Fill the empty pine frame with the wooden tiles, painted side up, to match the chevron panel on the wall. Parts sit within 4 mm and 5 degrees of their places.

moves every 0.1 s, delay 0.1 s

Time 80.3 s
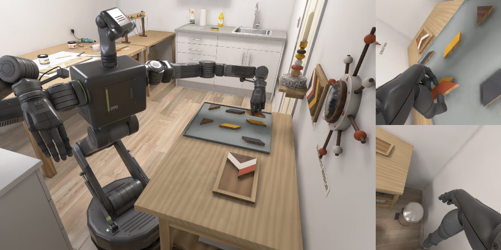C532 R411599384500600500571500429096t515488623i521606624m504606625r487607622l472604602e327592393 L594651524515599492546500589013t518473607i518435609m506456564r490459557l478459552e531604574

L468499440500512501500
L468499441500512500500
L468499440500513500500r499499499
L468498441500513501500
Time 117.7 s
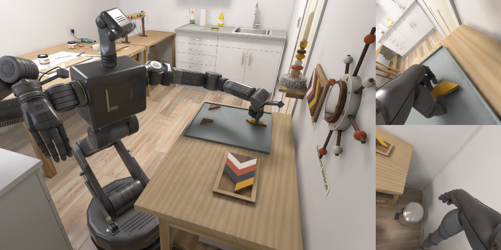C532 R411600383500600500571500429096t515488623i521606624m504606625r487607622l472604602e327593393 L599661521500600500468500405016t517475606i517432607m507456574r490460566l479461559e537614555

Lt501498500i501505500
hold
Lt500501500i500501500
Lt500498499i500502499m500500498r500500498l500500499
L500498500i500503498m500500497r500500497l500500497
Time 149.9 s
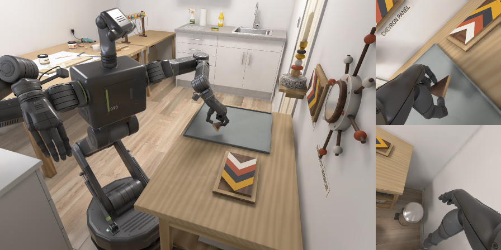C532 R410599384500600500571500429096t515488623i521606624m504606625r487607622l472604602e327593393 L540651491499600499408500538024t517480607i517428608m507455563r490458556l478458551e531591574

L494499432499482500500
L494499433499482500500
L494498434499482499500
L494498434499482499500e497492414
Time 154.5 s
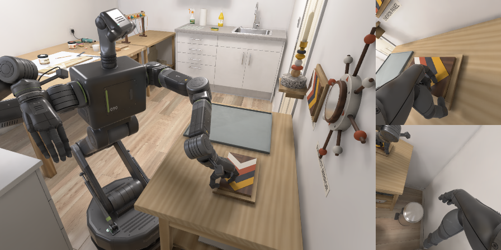C532 R410600383500600500571500429096t515488623i521606624m504606625r487607622l472604602e327592393 L537659404502600496409500458024t517480607i517428608m507455563r490457556l478458551e515595473

L499491502t499507503i499492502m500501505r500501502l500500503
L498485502m500502507r500502506l500501503e500490502
L497479503t499503502m500502507r500501505l501502506e500485501
L491474505m500500506r500503504
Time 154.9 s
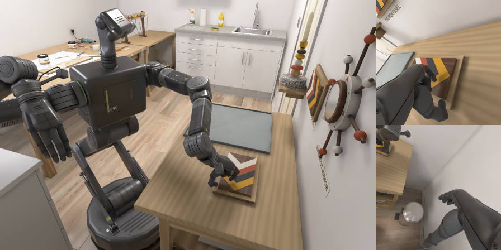C532 R410599383500600500571500429096t515488623i521606624m504606625r487607622l472604602e327592393 L536655404502600496409500458034t516487610i516420610m507456568r490459560l478459554e515591473

L484472508m500500504r500502503l500500503
L475469511m500500503r500501503l500500502
L470468513
L467467514
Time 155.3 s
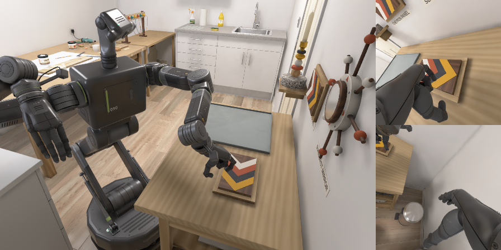C532 R410600383500600500571500429096t515488623i521606624m504606625r487607622l472604602e327593393 L529644407502600496409500458034t515487610i516419610m507457574r490461564l479460558e516584476

L466469514r500499501l500501501e495474503
L468473513r500499501e490469501
Re499500500 L471476512r500499501e487465502
L479483510r500500501e491476503
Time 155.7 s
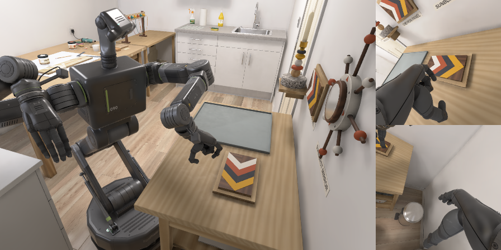C532 R410599383500600500571500429096t515488623i521606624m504606625r487607622l472604602e327592393 L516633411502600496409500458034t515487610i516419610m507457574r490460565l478461560e514572477

L486488507
L493494504
hold
hold
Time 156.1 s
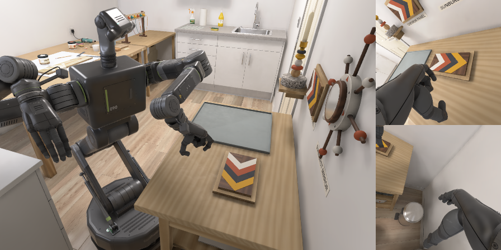C532 R410600383500600500571500429096t515488623i521606624m504606625r487607622l472604602e327592393 L511629413502600496409500458034t515487610i516419610m507457574r490460566l478461560e512569478

hold
hold
hold
hold
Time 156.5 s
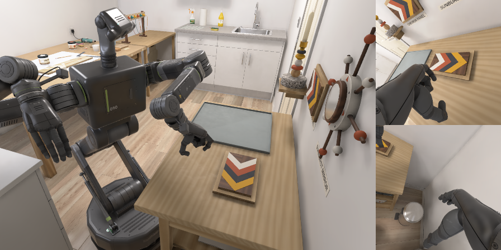C532 R410600383500600500571500429096t515488623i521606624m504606625r487607622l472604602e327592393 L511629413502600496409500458034t515487610i516419610m507457574r490460566l478461560e512569478

hold
hold
hold
hold
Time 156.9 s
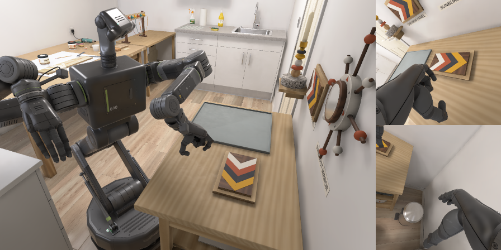C532 R410600383500600500571500429096t515488623i521606624m504606625r487607622l472604602e327592393 L511629413502600496409500458034t515487610i516419610m507457574r490460566l478461560e512569478

done
